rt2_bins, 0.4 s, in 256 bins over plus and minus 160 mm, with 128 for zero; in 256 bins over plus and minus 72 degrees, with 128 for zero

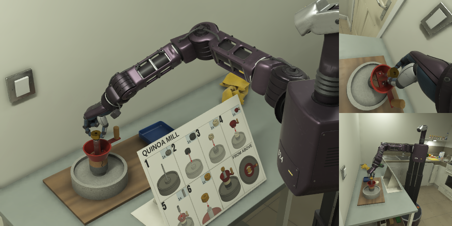R 536 -438 201, -2 0 -100, 92 -40 -1, 13, tips 14 22 104, 12 59 105, 6 36 56, -8 34 50, -17 33 45. Base. Camera 577 884 1175, -16 -81 -57, -98 19 1

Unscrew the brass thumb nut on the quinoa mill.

0 128 128 129 127 127 181 254 128 128 128 128 128 128 128 128 126 128 128 126 128 128 127 128 128 128
